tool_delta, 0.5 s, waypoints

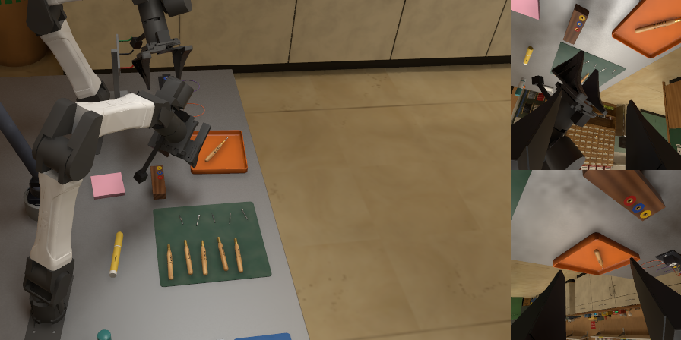R -101 1040 1191, 29 80 53, -88 1 47, 75. L -154 906 1323, 29 79 -55, 88 0 47, 75. Camera 1133, 5 66 75, 100 -8 0

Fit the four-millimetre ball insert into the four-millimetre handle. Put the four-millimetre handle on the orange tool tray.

R490500497500497500500 L500500500500500500500
